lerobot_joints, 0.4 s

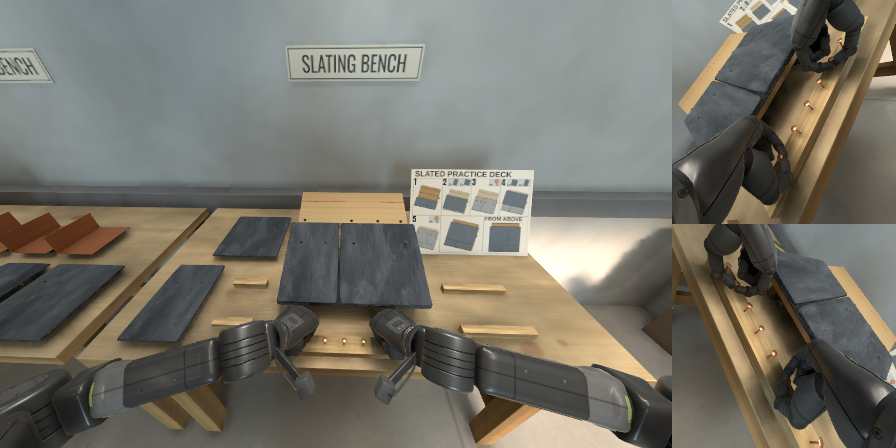R joints 61 46 -77 130 25 -70 50, 422 -89 798, 17 -4 -99, 83 54 12, 0, tips 17 36 106, 19 51 108, 7 43 69, -10 41 61, -21 41 55. L joints 51 45 -67 131 24 -74 44, 420 96 798, 16 4 -99, -85 52 -11, 0, tips 18 -37 106, 19 -51 108, 6 -44 69, -10 -41 61, -22 -40 55. Torso joints 225. Base. Head 3 28. Camera 138 5 1330, 83 5 -56, 5 -100 -1
{"right_j1.pos": 60.7, "right_j2.pos": 46.0, "right_j3.pos": -77.2, "right_j4.pos": 130.0, "right_j5.pos": 25.4, "right_j6.pos": -70.4, "right_j7.pos": 50.0, "right_grip.pos": 0, "right_thumb_x.pos": 17.4, "right_thumb_y.pos": 36.3, "right_thumb_z.pos": 105.9, "right_index_x.pos": 19.2, "right_index_y.pos": 51.1, "right_index_z.pos": 107.6, "right_middle_x.pos": 6.6, "right_middle_y.pos": 43.5, "right_middle_z.pos": 69.0, "right_ring_x.pos": -9.6, "right_ring_y.pos": 41.1, "right_ring_z.pos": 61.4, "right_little_x.pos": -21.3, "right_little_y.pos": 40.5, "right_little_z.pos": 55.4, "left_j1.pos": 51.0, "left_j2.pos": 44.7, "left_j3.pos": -66.6, "left_j4.pos": 130.8, "left_j5.pos": 24.4, "left_j6.pos": -74.1, "left_j7.pos": 44.4, "left_grip.pos": 0, "left_thumb_x.pos": 17.7, "left_thumb_y.pos": -36.7, "left_thumb_z.pos": 105.7, "left_index_x.pos": 19.2, "left_index_y.pos": -51.0, "left_index_z.pos": 108.0, "left_middle_x.pos": 6.5, "left_middle_y.pos": -43.7, "left_middle_z.pos": 68.5, "left_ring_x.pos": -9.6, "left_ring_y.pos": -41.1, "left_ring_z.pos": 60.5, "left_little_x.pos": -21.7, "left_little_y.pos": -40.1, "left_little_z.pos": 55.2, "t1.pos": 224.8, "forward.pos": 0.0, "left.pos": 0.0, "turn_left.pos": 0.0, "pan.pos": 2.9, "tilt.pos": 28.0}

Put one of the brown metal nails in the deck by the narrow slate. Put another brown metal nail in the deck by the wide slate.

{"right_j1.pos": 63.3, "right_j2.pos": 46.0, "right_j3.pos": -75.4, "right_j4.pos": 131.8, "right_j5.pos": 29.2, "right_j6.pos": -73.1, "right_j7.pos": 49.6, "right_grip.pos": 0, "right_thumb_x.pos": 17.6, "right_thumb_y.pos": 37.7, "right_thumb_z.pos": 104.9, "right_index_x.pos": 19.0, "right_index_y.pos": 49.3, "right_index_z.pos": 106.6, "right_middle_x.pos": 6.5, "right_middle_y.pos": 43.4, "right_middle_z.pos": 69.2, "right_ring_x.pos": -9.7, "right_ring_y.pos": 40.8, "right_ring_z.pos": 61.5, "right_little_x.pos": -21.2, "right_little_y.pos": 40.0, "right_little_z.pos": 55.7, "left_j1.pos": 54.8, "left_j2.pos": 44.8, "left_j3.pos": -66.1, "left_j4.pos": 132.6, "left_j5.pos": 28.2, "left_j6.pos": -77.0, "left_j7.pos": 45.0, "left_grip.pos": 0, "left_thumb_x.pos": 18.2, "left_thumb_y.pos": -38.7, "left_thumb_z.pos": 104.8, "left_index_x.pos": 19.8, "left_index_y.pos": -48.6, "left_index_z.pos": 105.9, "left_middle_x.pos": 6.4, "left_middle_y.pos": -43.6, "left_middle_z.pos": 68.8, "left_ring_x.pos": -9.7, "left_ring_y.pos": -40.8, "left_ring_z.pos": 60.9, "left_little_x.pos": -21.4, "left_little_y.pos": -39.6, "left_little_z.pos": 55.6, "t1.pos": 224.6, "forward.pos": 0.0, "left.pos": -0.1, "turn_left.pos": 0.0, "pan.pos": 2.9, "tilt.pos": 28.0}
